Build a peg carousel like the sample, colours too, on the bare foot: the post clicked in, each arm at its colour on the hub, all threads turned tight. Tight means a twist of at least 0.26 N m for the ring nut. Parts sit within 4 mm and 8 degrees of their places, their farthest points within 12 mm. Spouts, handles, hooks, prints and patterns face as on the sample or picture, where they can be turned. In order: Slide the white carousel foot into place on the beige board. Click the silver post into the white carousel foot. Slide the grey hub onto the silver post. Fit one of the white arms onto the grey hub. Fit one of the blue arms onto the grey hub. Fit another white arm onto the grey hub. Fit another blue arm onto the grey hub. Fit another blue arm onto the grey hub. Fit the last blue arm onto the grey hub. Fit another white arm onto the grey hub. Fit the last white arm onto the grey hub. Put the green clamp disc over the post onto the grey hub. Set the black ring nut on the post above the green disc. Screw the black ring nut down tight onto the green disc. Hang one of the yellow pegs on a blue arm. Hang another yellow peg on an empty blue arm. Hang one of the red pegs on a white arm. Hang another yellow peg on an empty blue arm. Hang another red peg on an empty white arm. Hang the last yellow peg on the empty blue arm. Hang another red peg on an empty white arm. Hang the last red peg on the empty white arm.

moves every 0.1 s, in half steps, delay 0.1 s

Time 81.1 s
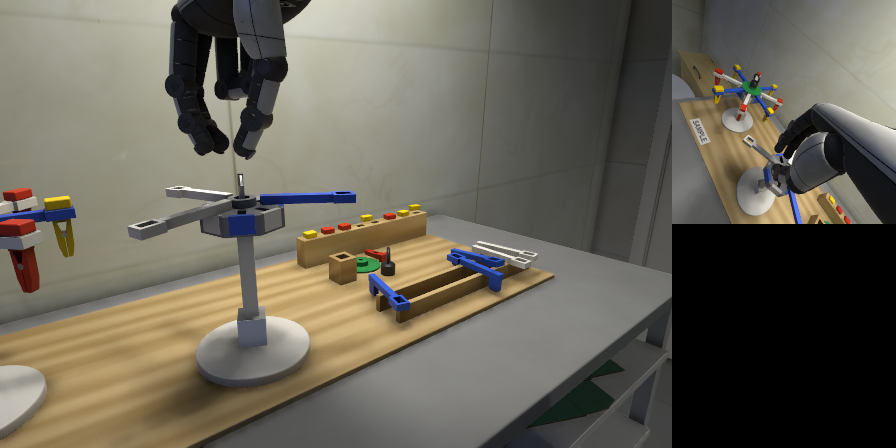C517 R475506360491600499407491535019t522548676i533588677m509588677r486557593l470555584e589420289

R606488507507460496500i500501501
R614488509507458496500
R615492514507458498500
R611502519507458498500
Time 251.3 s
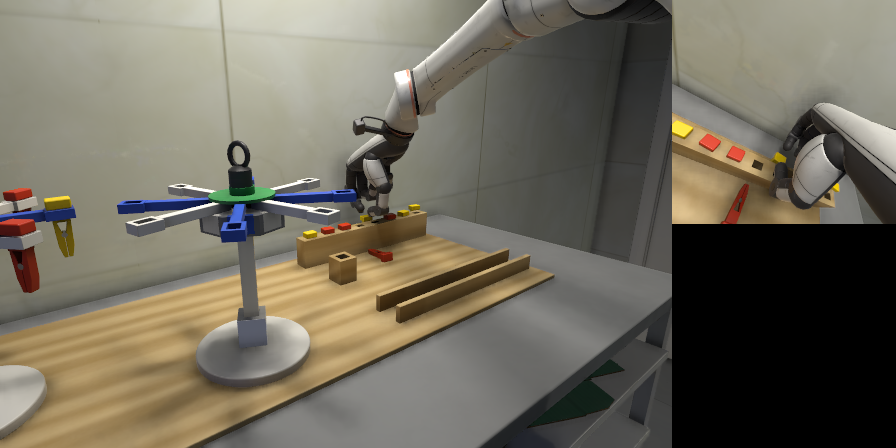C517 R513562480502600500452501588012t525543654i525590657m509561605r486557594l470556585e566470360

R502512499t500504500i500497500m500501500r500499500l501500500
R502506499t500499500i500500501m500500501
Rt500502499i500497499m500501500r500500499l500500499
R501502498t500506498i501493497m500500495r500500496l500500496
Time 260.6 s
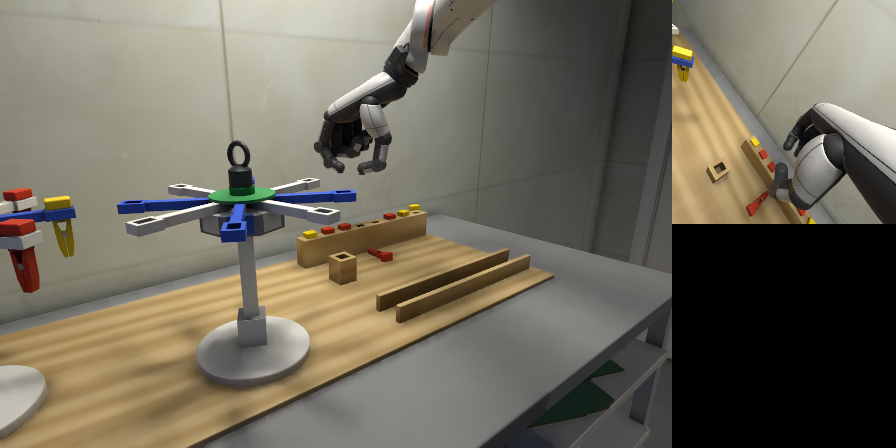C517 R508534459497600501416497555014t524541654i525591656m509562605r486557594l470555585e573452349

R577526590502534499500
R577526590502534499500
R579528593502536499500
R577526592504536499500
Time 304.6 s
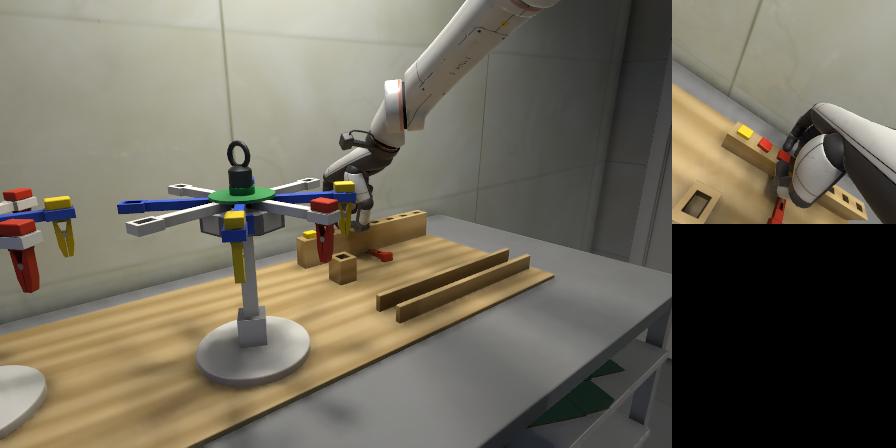C517 R500564464497600503442496581007t525546654i525587656m509561605r486557593l470555584e564459352

Rt500499500i500499500
Rt500503499i500496499m500500497r500500498l500500498
Rt501507497i501492497m500500495r500500496l501501496
Rt501508497i502492497r500500496
Rt500507498i501493498m500500495r500500496l501501496
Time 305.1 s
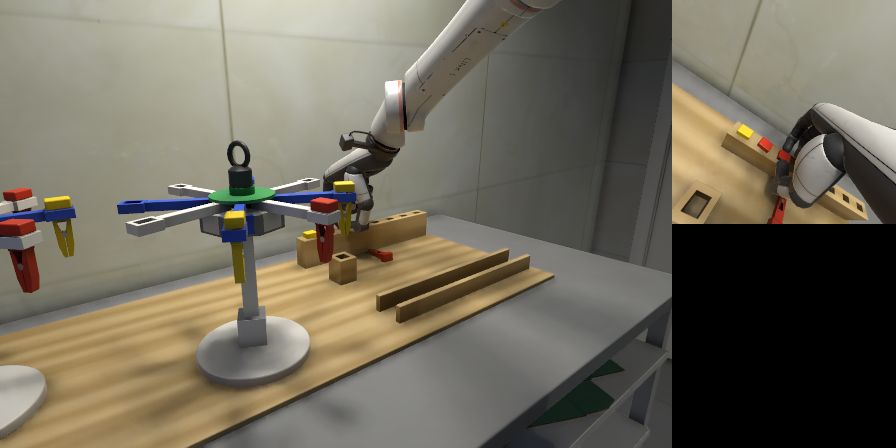C517 R500564464497600503442496581003t525549653i526584655m509561601r486557590l470556581e564459352

Rm500500496r500500496l501501497
Rm500500496r500500496l501501497
Rt501507498i501493498m500500496r499501496l500501497
R502496499m500500496r499501496l500501497
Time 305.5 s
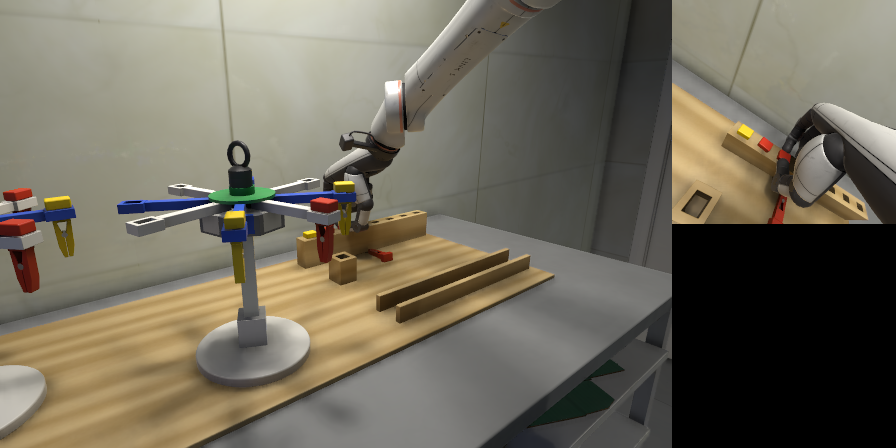C517 R500564464497600503442496581002t524549653i526583655m509561596r486557586l470557577e564459352

R502476499t501508497m500500496r500501496l500501497
R502452499m500501497r500501497l500501497
R500426500
R501414498m500502498r499502498
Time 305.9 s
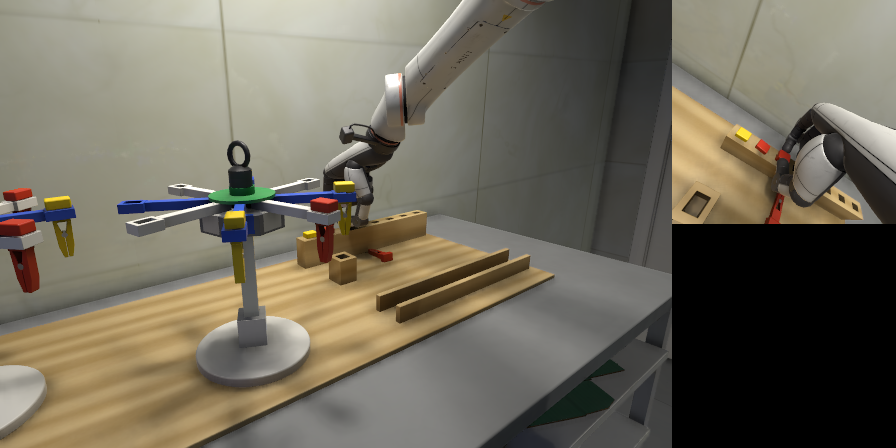C517 R500557464497600503442496581002t525549654i526583656m509562591r486558581l469559573e565456350

R498410491
R498412480500496500500
R491420460500492500500
R486424437498490499500
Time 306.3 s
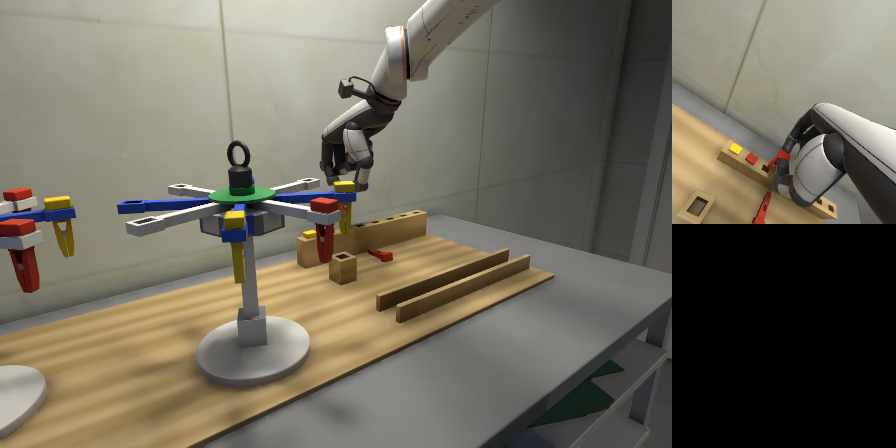C517 R500539461497600503440495580003t524549654i526583656m509564589r486560580l469559573e567447343

R480432413498488499500
R479436397498484499500
R478442393498482499500
R476444392498482499500
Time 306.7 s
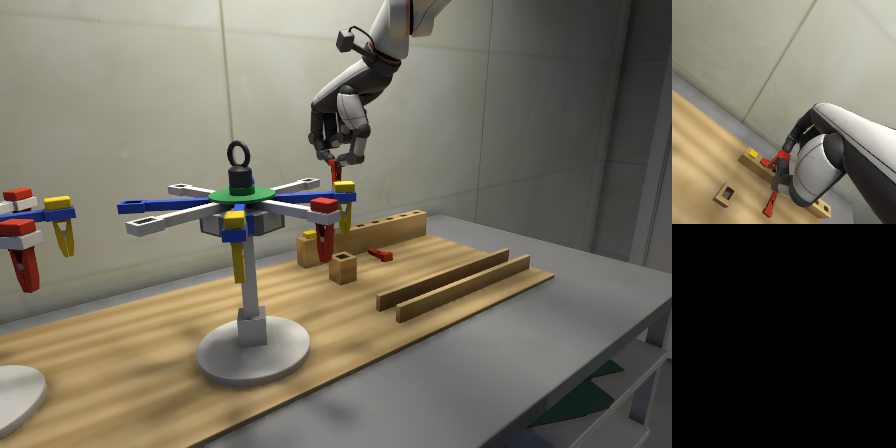C517 R495525442497600503433495574003t524549654i526583656m509564589r486560580l469559573e570435328

R475442390498484499500
R475442390496484499500
R476442392496482499500
R479446397496482499500
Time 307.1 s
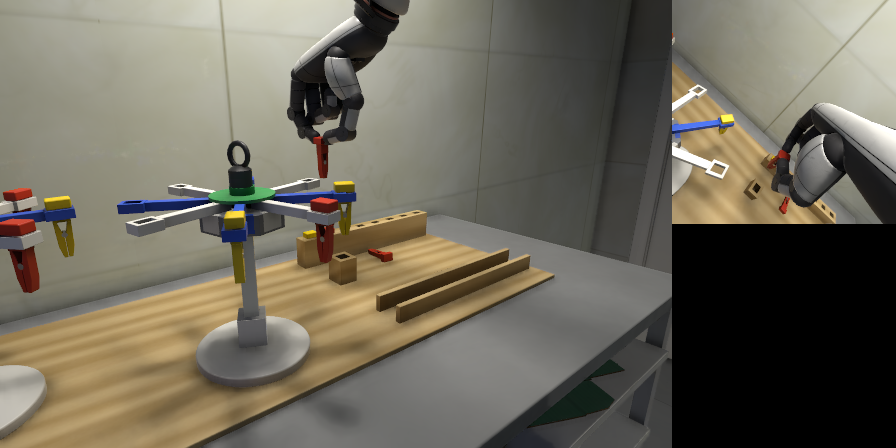C517 R490513419497600503424495565003t524549654i526583656m509564589r486560580l469559573e575426312

R482452413498486499500
R487466433498490499500
R492488458496492501500
R496510478
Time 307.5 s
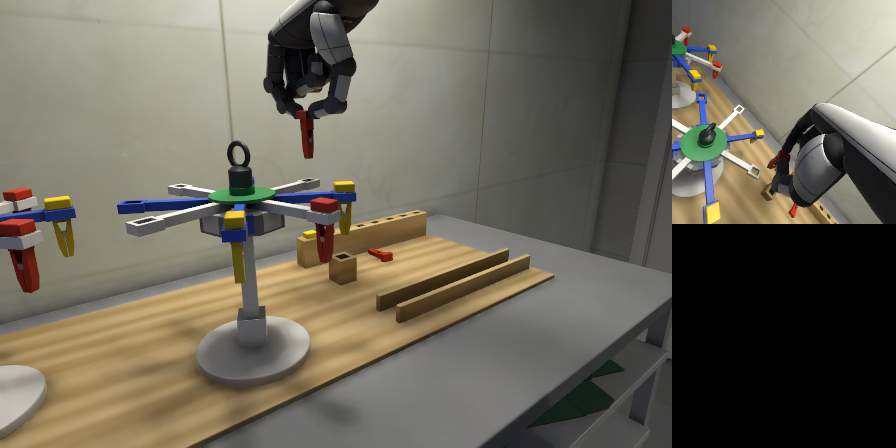C517 R486504402497600503419495558003t524549654i526583656m509564589r486560580l469559573e579423303

R500522492
R501522496
R502512499
hold
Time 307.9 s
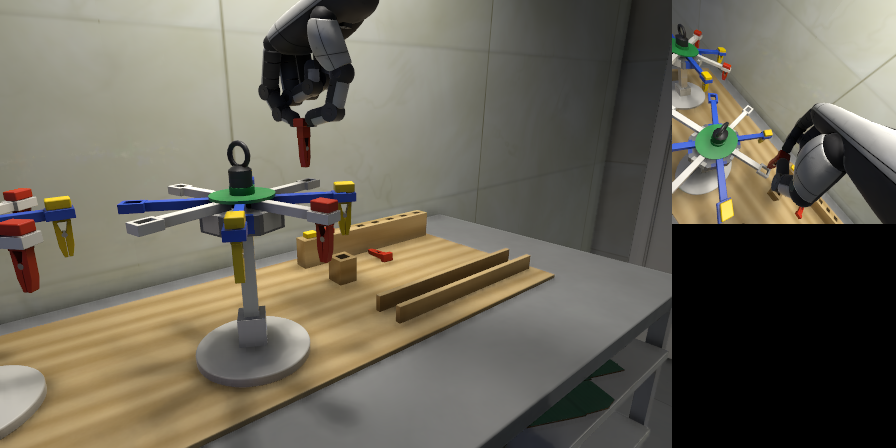C517 R486508400497600502418496557003t524549654i526583656m509564589r486560580l469559573e579423304

R502498499
hold
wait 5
R507508498502504501500
R509518497501506502500
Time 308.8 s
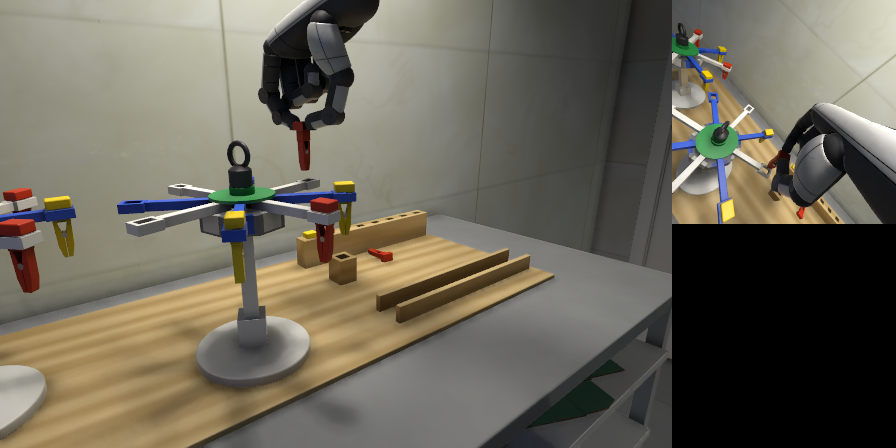C517 R486508400497600502418496557003t524549654i526583656m509564589r486560580l469559573e579423304

R509526497501506502500
R506528500501504502500t501507497i501492496r500502499
R505536497
R502540499
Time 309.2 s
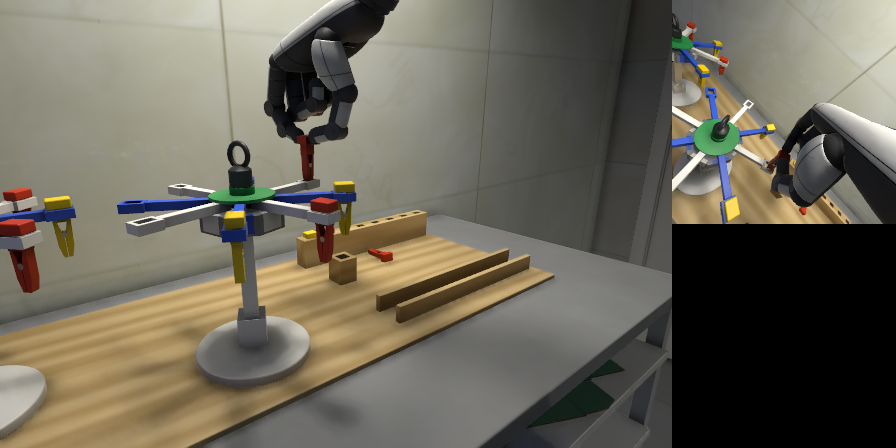C517 R487515400495600503420494560003t524549654i526583656m509564589r486561580l469559573e579423304

R502542499
R502540499
R502532499
R500520500
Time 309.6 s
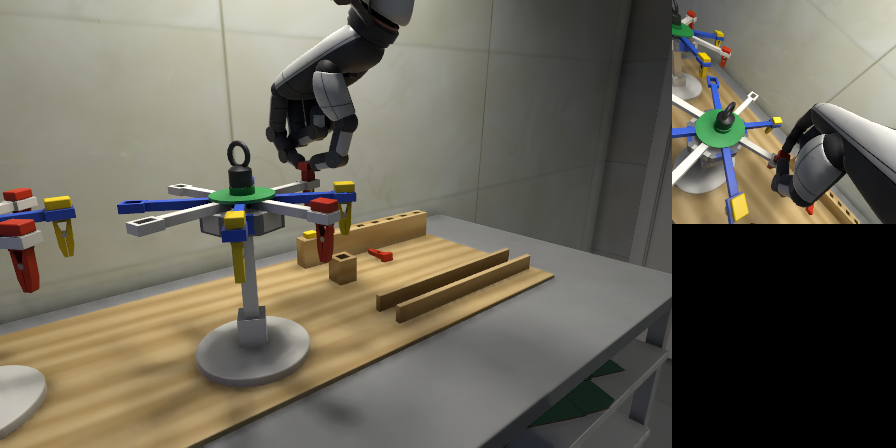C517 R487524400495600502420495560003t525549654i526583656m509564589r486561579l469559573e577424306

R500508500
hold
R502500499
hold
Rt501506498i501494497
Rt500502499i500498499
Rt500499500i500501500
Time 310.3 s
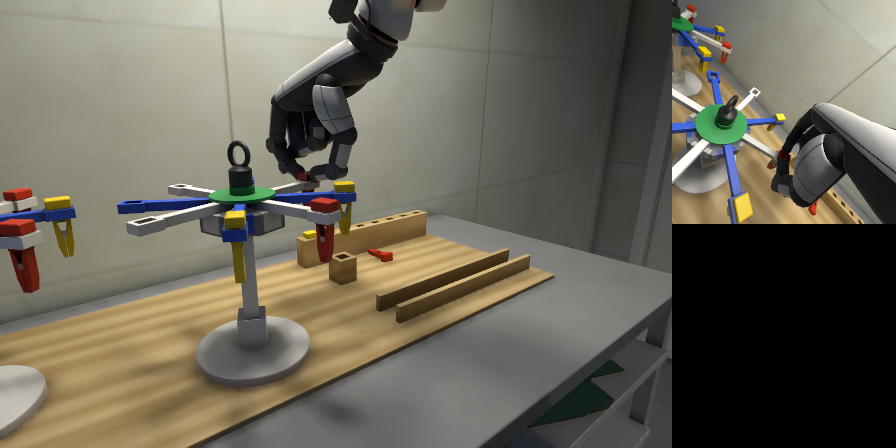C517 R486526400495600503420494560005t524548654i525584656m509564589r486561579l469559573e577424307

Rt500498500i500501500
Rt500498500i500502500
Rt500497500i500502500
Rt500494501i499506500m500499502r500499502l500499502
Rt500493501m500499508r500500505l500498505
Rt500493502m500499508r500497508l500498504
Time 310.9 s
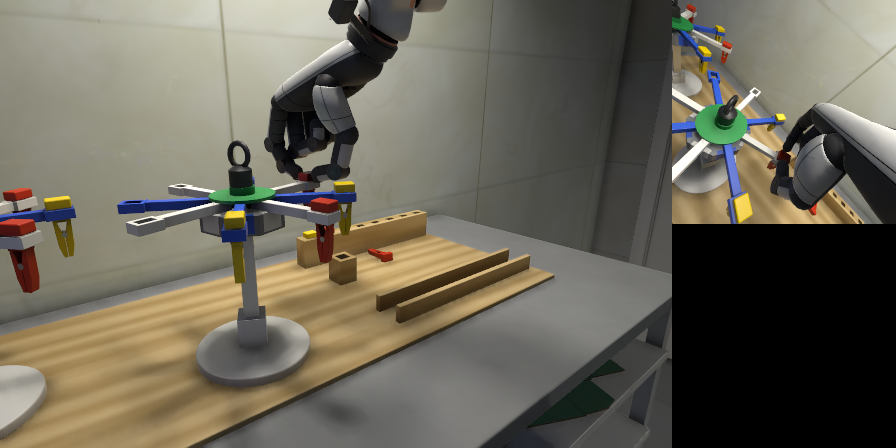C517 R486526400495600503420495560012t524543654i525590656m509563592r486561582l469558575e577424307

Rt500499501i500502501m500500509r500499504l501498507
R502494499m500500508r500496506l501499506
R502478501m499499507r500497505l501499506
R501460502r500498505l501500503
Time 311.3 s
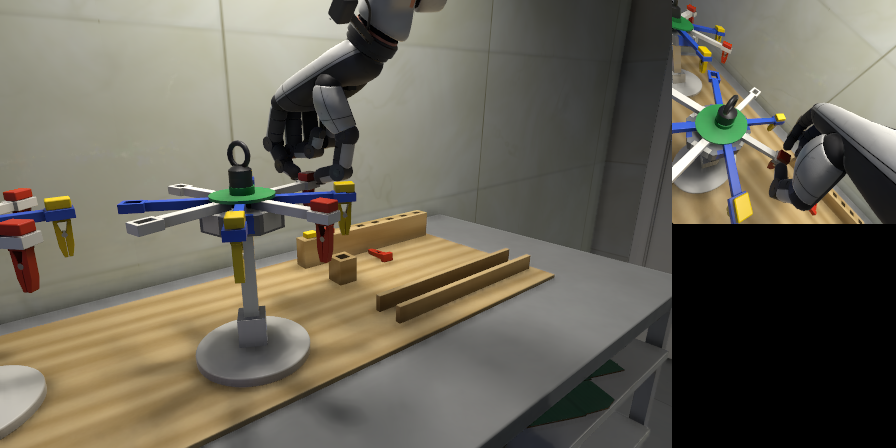C517 R486525400495600503420494560014t524541655i525592657m509562604r486556590l469556583e577424306

R502464515500502500500l501500502
R501482530r500501502
R498510554
R495532578500502500500
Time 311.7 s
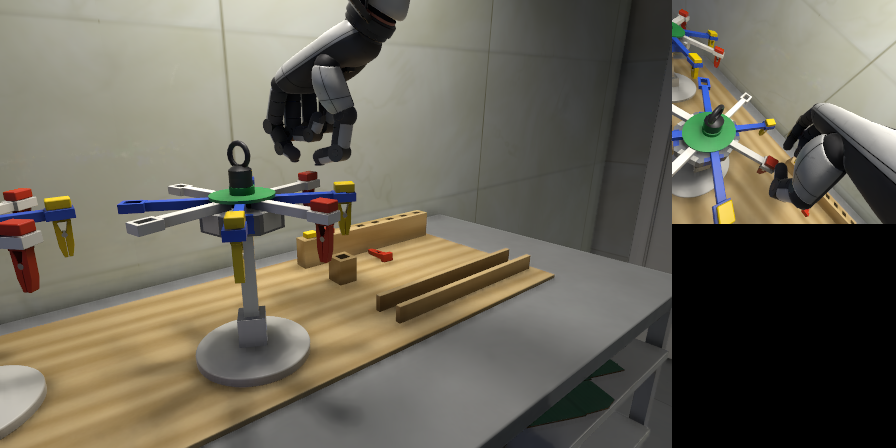C517 R486521407495600503421495561014t524541655i525592657m508561605r486557593l470556585e575426310

R496548597500506500500
R496550603500508500500
R495552607502512501500
R495550607504518501500
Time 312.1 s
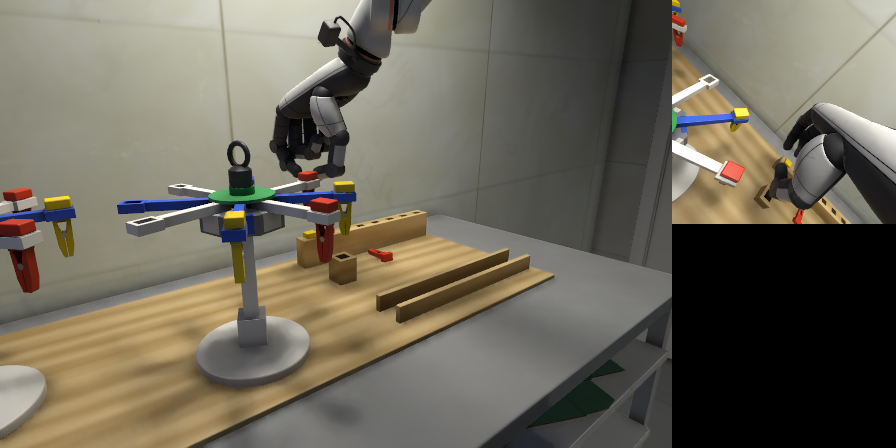C517 R484532429497600501424497565014t524541655i525592657m508561605r486557593l470556585e567436328

R495548599504524501500
R494542588502528501500
R497536566504526499500
R499532546504520499500
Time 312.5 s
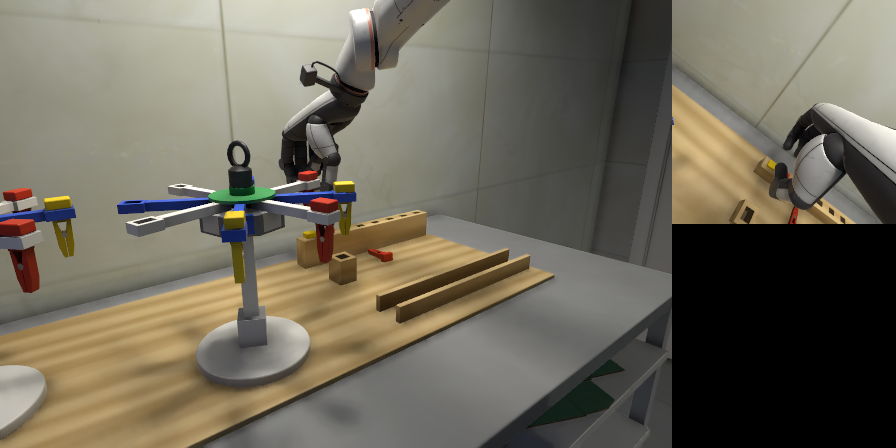C517 R483542448498600501437498578014t524541655i525592657m508561605r486557593l470556585e560448340

R499536523504512501500
R502546509
R502542501
R501526498
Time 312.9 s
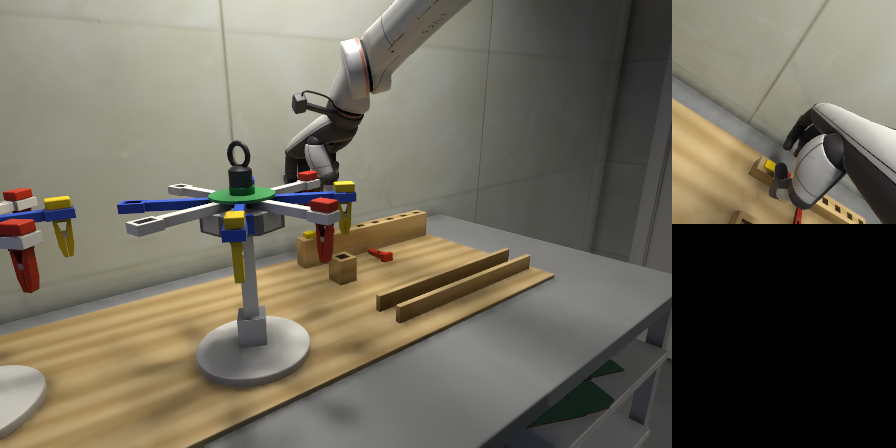C517 R483551452498600502441497581014t524541655i525592657m508561605r486557593l470556585e558452343

R501512496
R502502499
hold
hold
R502498499
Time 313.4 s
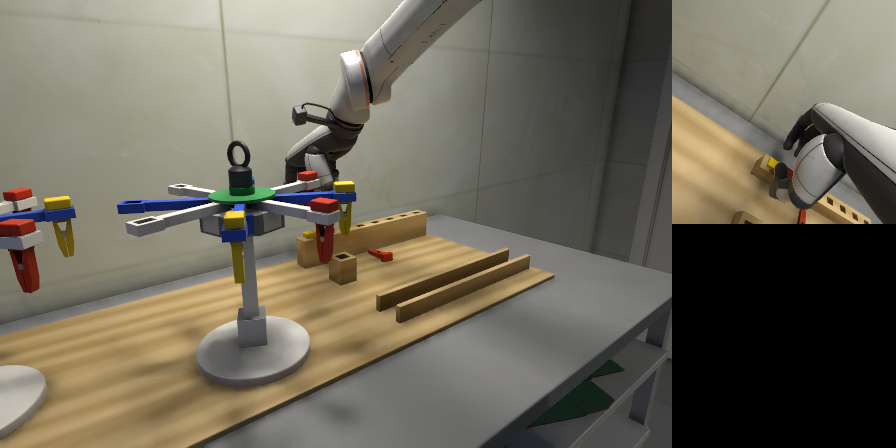C517 R483553451497600503442496581014t524541655i525592657m508561605r486557593l470556585e558453343

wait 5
R502512499
R502526499501502498500
R504536499
R502532499t500503500i500497500
